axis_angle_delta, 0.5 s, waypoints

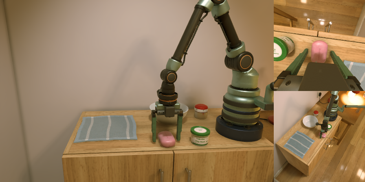R 314 70 21, 0 0 -100, 100 4 0, 80. Camera 473 793 409, -7 -96 -27, -100 7 0

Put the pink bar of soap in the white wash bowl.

position: -0.1 0.0 0.0; rotation: 0.09 1.00 0.02 0.2; gripper: 6.7
